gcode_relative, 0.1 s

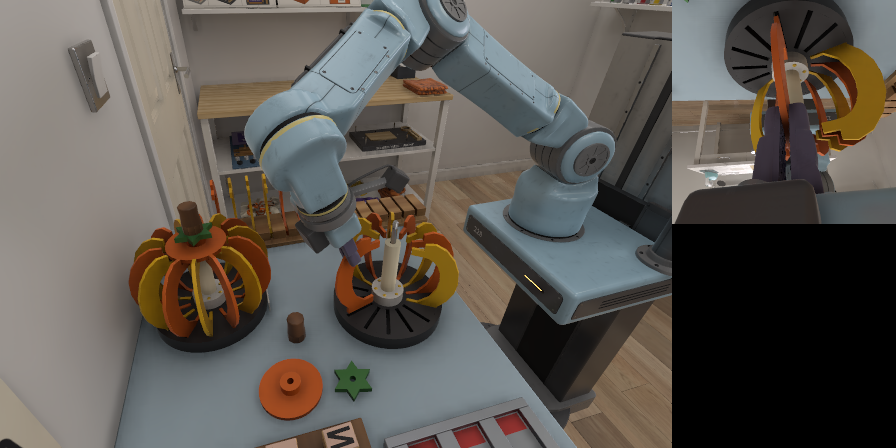R 575 155 998, -37 -12 -92, 30 -96 0, 4. Camera 705 519 1311, -24 -79 -56, -96 28 1

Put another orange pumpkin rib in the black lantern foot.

G91 G1 X0.1 Y0.0 Z-2.0 A0.0 B0.0 C0.0 S0.0
